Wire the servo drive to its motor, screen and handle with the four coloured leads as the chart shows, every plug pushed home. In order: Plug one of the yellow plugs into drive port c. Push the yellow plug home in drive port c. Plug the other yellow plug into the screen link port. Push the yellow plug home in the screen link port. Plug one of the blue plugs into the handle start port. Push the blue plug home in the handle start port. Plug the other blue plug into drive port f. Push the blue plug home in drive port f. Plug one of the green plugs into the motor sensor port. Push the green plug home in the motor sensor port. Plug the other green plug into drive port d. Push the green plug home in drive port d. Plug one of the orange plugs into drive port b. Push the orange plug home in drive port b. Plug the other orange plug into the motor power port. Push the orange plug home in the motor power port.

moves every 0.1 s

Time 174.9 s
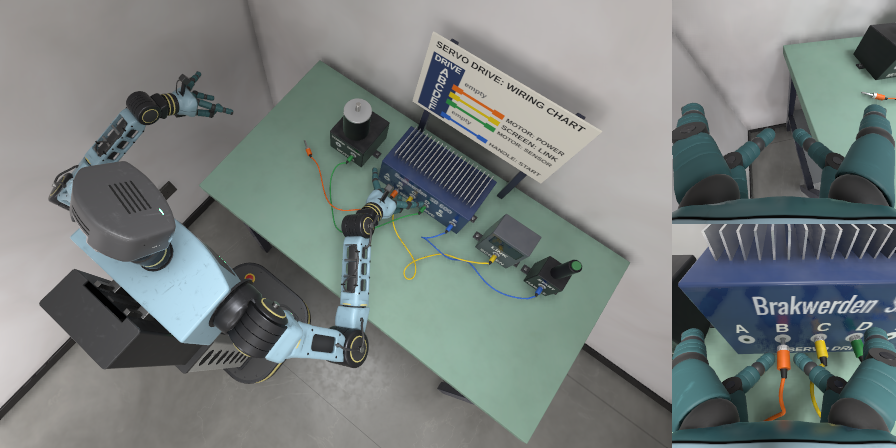C572 R544780367556549567577500436112t519414620i519586620m481519631r481482631e503761255 L407762438566553553563500422112t519586620i519414620m481482631r481518631e320755356

R490502487511500492500
R490502487511500492500
R492501490508500494500
hold
hold
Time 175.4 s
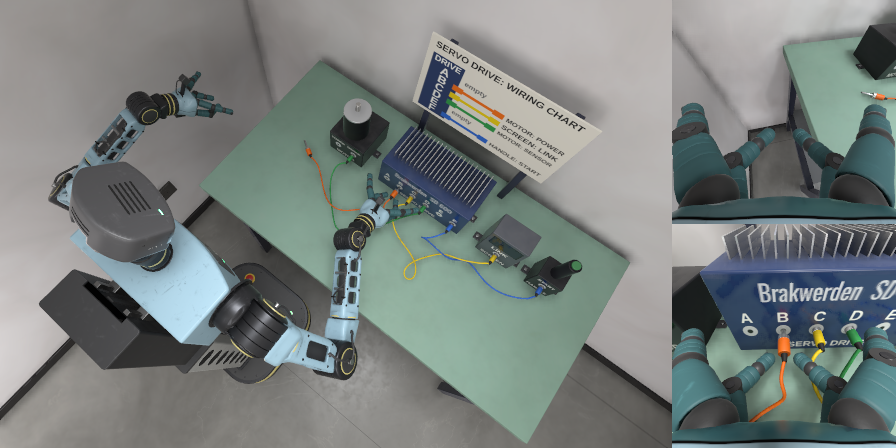C572 R541780363560535572577500436112t519414620i519586620m481519631r481482631e496765248 L407762438566553553563500422112t519586620i519414620m481482631r481518631e320755356

hold
R500500499500500499500
hold
hold
hold
Rm500490499r500510499
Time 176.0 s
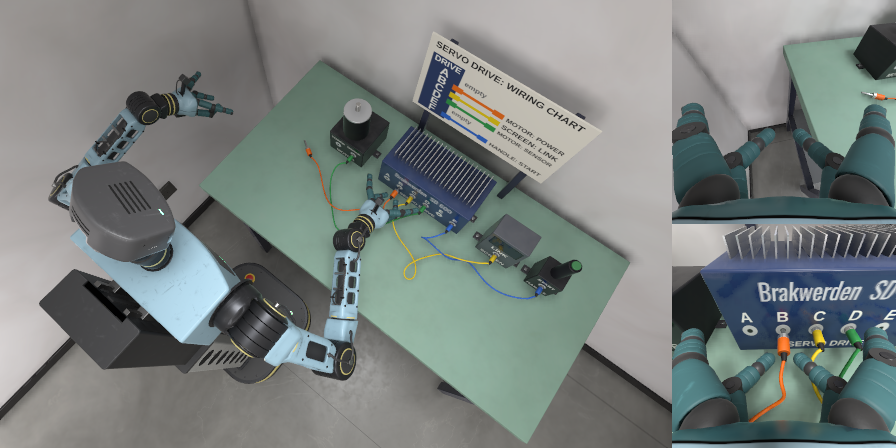C572 R541781363560534572577500436112t519414620i519586620m481519631r481482631e496765248 L407762438566553553563500422112t519586620i519414620m481482631r481518631e320755356

hold
Rm500490499r500510499
Rm500492499r500508499
Rm500491498r500509498
Rm500489497r500512496
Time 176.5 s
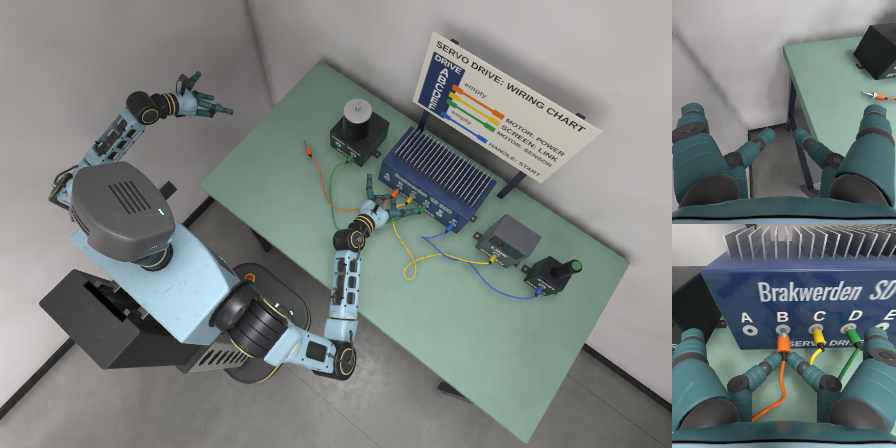C572 R540781363560534572577500436112t519414620i519586620m481510631r481490631e496765248 L407762438566553553563500422112t519586620i519414620m481482631r481518631e320755356

Rm500488496r500513495
Rm500487495r500515493
Rm500485493r500516492
Rm500484492
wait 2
R500499501
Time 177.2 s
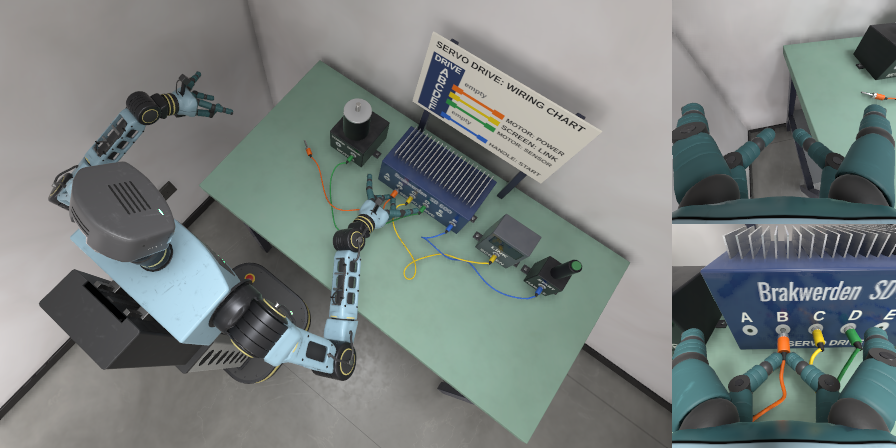C572 R540781363560534572577500436112t519414620i519586620m481509631r481491631e496765248 L407762438566553553563500422112t519586620i519414620m481482631r481518631e320755356

R501498503
R503498504
R504498505
R505499506m500494497r500506497
R506500507501500500500m500491496r500509496e505499507
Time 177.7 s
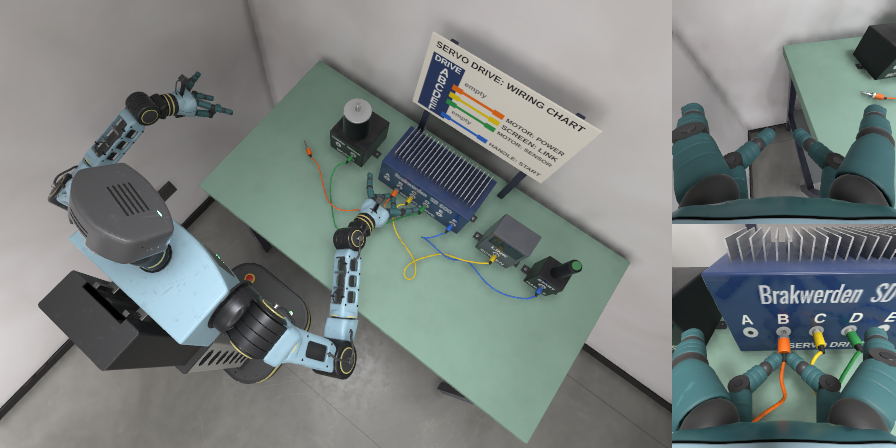C572 R541780364560535572577500436112t519414620i519586620m481509630r481491630e496765249 L407761437566553553563500422112t519586620i519414620m481482631r481518631e320755356

R507500509m500487494r500513494e505499507
R508500509m500486494r500514494e504499508
R509500510
R509500511m500487495
R509500511
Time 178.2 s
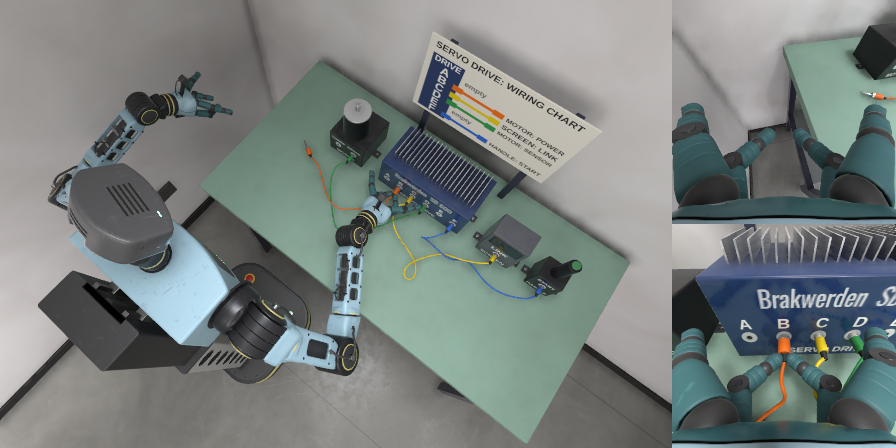C572 R542780366560535572577500436112t519414620i519586620m481509630r481491630e498765251 L407761437566553553563500422112t519586620i519414620m481482631r481518631e320755356

R508500509
R507499508
hold
R506500507
R504499505
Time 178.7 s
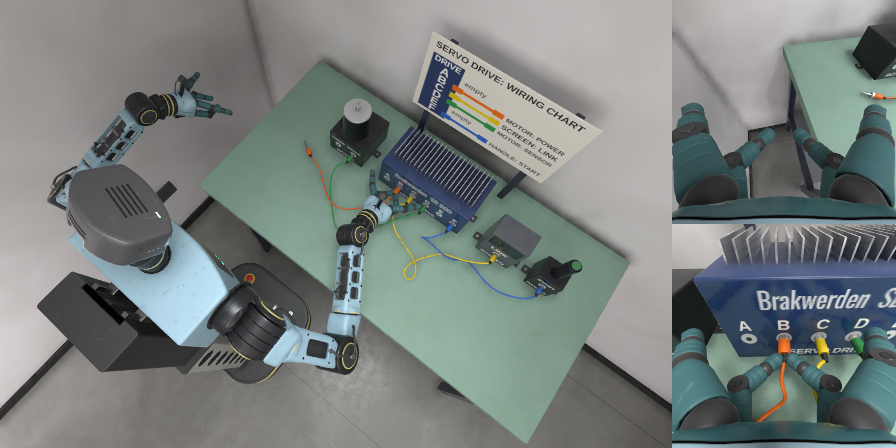C572 R543780366560535572577500436112t519414620i519586620m481509630r481492630e498765252 L407761437566553553563500422112t519586620i519414620m481482631r481518631e320755356

R503499503
R502499502
hold
hold
hold
Rm500508499r500492499
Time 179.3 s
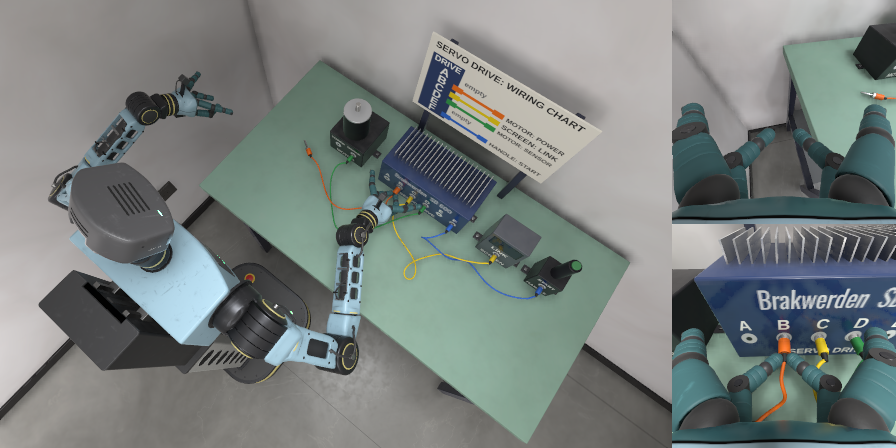C572 R543780366560535572577500436112t519414620i519586620m481510630r481491630e497765252 L407761437566553553563500422112t519586620i519414620m481482631r481518631e320755356

Rm500507498r500493498
R503499503
Rm500508498r500493498
Rm500511500r500491500
Rm500508502r500495502
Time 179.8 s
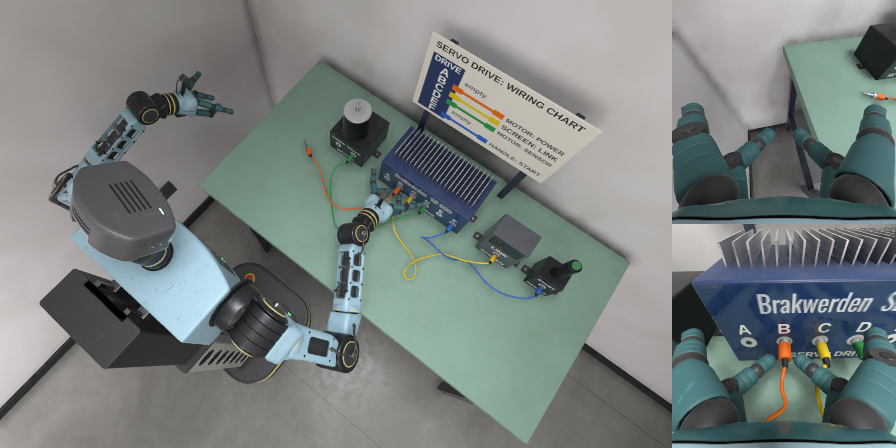C572 R543780367560534572577500436112t519414620i519586620m481521628r481481628e497765252 L407762438566553553563500422112t519586620i519414620m481482631r481518631e320755356

Rm500501503r500499503
Rm500497502
hold
Rm500497501r500501501
hold
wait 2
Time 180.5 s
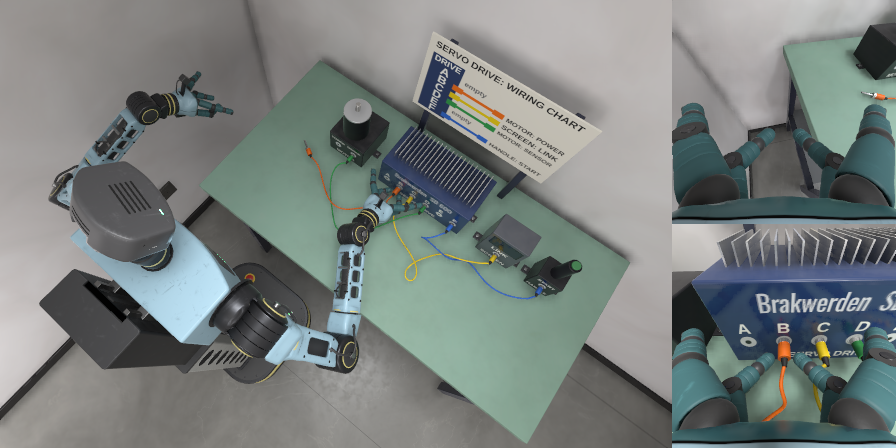C572 R543780367560534572577500436112t519414620i519586620m481518631r481481631e497765252 L407762438566553553563500422112t519586620i519414620m481482631r481518631e320755356

R495491494
R491482489
R489476485
R489476485e507491486
R492483489e506493490
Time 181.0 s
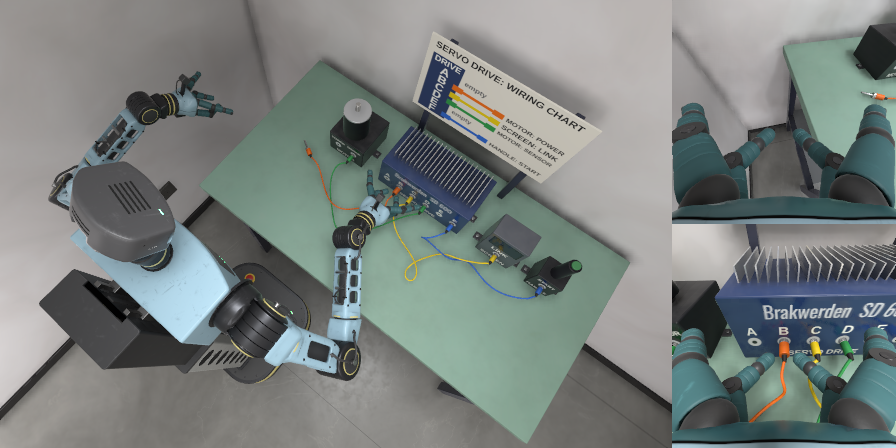C572 R540773363560534572577500436112t519414620i519586620m481518631r481481631e498763248 L407762438566553553563500422112t519586620i519414620m481482631r481518631e320755356

Re504496495
hold
hold
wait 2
Rt500511507i500490507
Rt500520511i500484510
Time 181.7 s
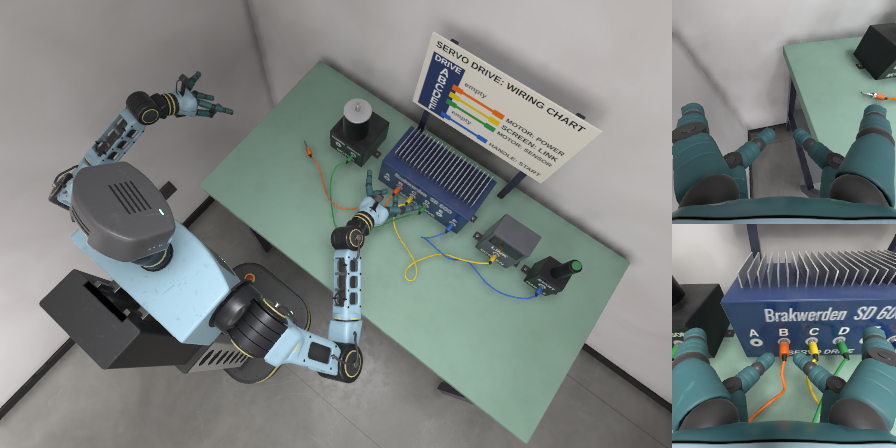C572 R539772362560534572577500436112t519419624i519582622m481518631r481481631e499762247 L407762438566553553563500422112t519586620i519414620m481482631r481518631e320755356

Rt500520509i500483509
Rt500516506i500488506
Rt500513502i500491503
Rt500513501i500492502
Rt500513500i500493502
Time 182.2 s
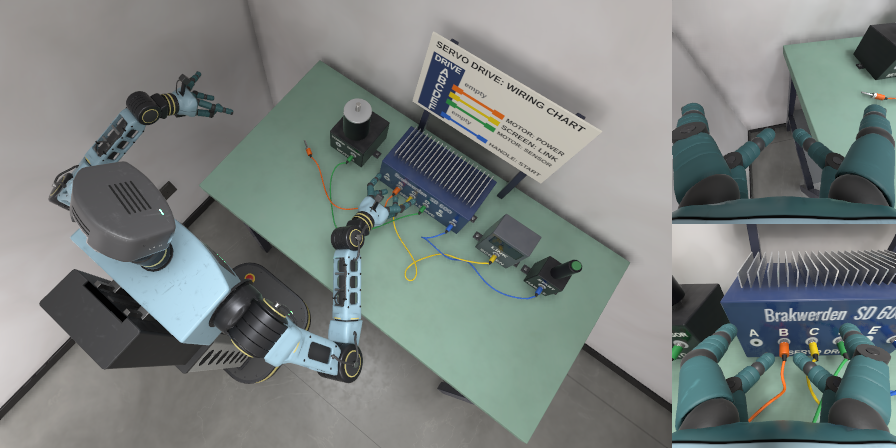C572 R539772362560534572577500436103t519445632i519564631m481518631r481481631e499762247 L407762438566553553563500422112t519586620i519414620m481482631r481518631e320755356

Rt500513499i500493501
Ri500493501
Ri500494501
Ri500494500
Ri500494500
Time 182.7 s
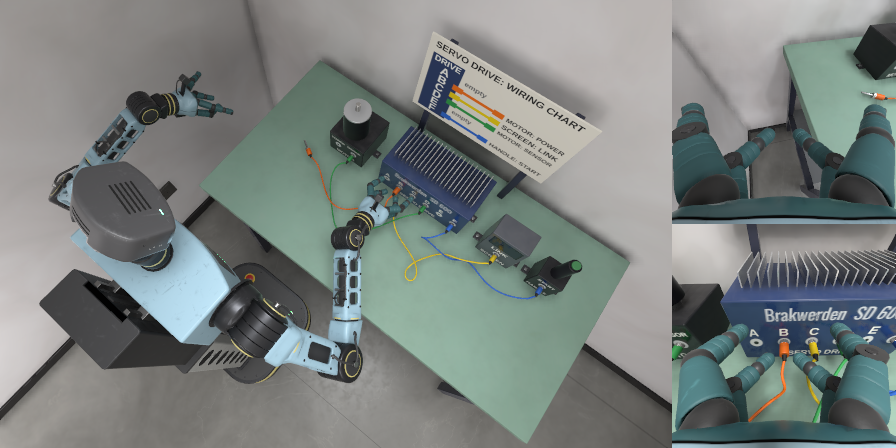C572 R539772362560534572577500436084t519456631i519556632m481518631r481481631e499762247 L407762438566553553563500422112t519586620i519414620m481482631r481518631e320755356

Ri500494500
Ri500494500
R501498499497500502500i500494499
R502497500492500506500i500494499
R503495502486500511500i500495499
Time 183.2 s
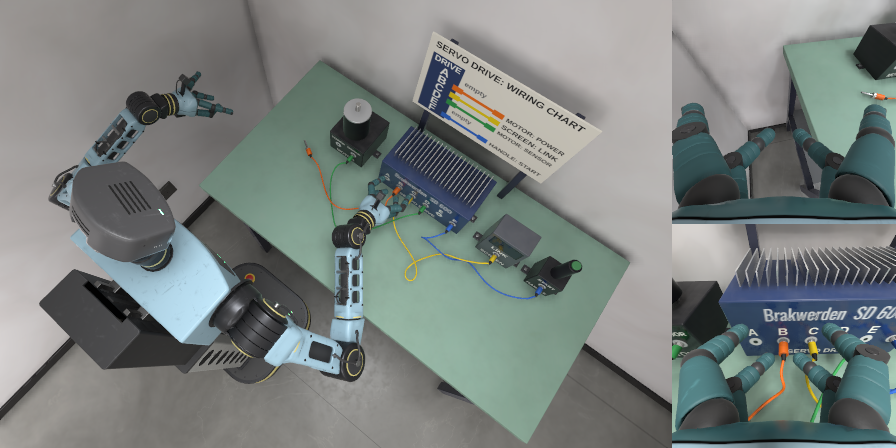C572 R540771362559540570576500436075t519456631i519547631m481518631r481481631e501761248 L407762438566553553563500422112t519586620i519414620m481482631r481518631e320755356

R503494504480500516500
R500492507476498519500
R494490510474496520500
R479487518478489516500e517484546
R460484528486481509500e509489541
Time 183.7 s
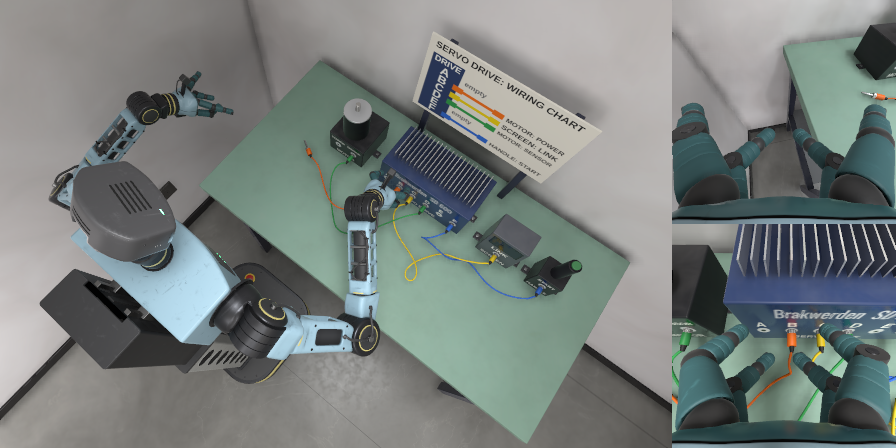C572 R537769367541572556580499441073t519456631i519545631m481518631r481481631e510756263 L407762438566553553563500422112t519586620i519414620m481482631r481518631e320755356

R444483536494474504500e503494535
R435484541499470501500e497498534
R432488543502469500500e494499534
R432493543502468500500
R432500543502468500500
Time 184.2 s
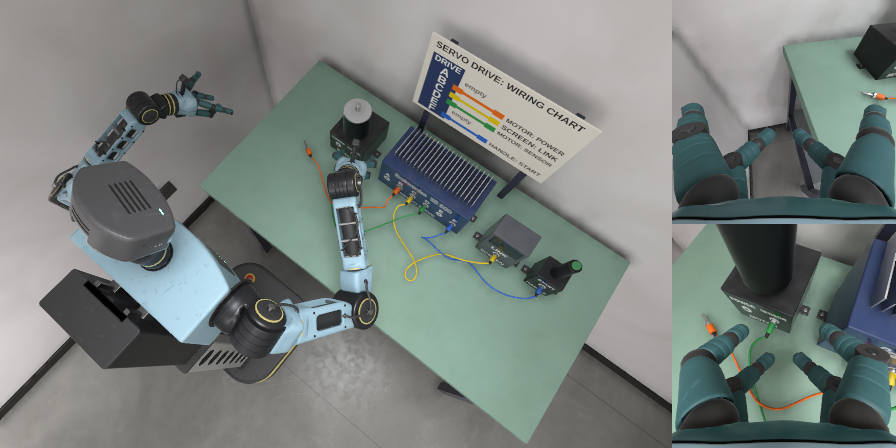C572 R510764385515574565598499479073t519456631i519545631m481518631r481481631e509754278 L407762438566553553563500422112t519586620i519414620m481482631r481518631e320755356

R432507543502468501500
R432513543503468501500
R432517542505468501500
R440524536510472502500
R455531527519479505500
